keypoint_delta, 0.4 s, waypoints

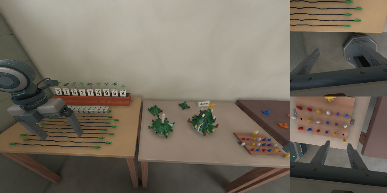R 804 542 263, -2 100 0, 100 2 -4, 56. L -344 358 236, 0 100 0, 99 0 12, 128. Base. Camera 1373, 0 58 82, 100 0 0

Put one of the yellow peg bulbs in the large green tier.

R524504497504501500504498499 L500500500 B500500500
